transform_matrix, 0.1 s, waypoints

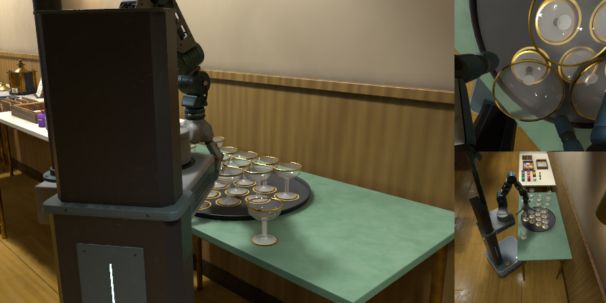R 381 4 810, 0 0 -100, -37 -93 0, 105, tips 0 -62 157, 126 0 136, 0 62 158, -126 0 136. Base. Camera -918 -350 1227, 95 19 -26, 19 -98 -2
matrix: 0.929 -0.371 0.000 0.381 -0.371 -0.929 0.002 0.004 -0.001 -0.001 -1.000 0.810; gripper: 0.105; thumb: 0.000 -0.062 0.157; index: 0.126 0.000 0.136; middle: 0.000 0.062 0.158; ring: -0.126 0.000 0.136
base: 0.000 0.000 0.000

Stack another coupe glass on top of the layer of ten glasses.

matrix: 0.929 -0.371 -0.001 0.379 -0.371 -0.929 0.002 0.001 -0.002 -0.002 -1.000 0.822; thumb: 0.000 -0.063 0.157
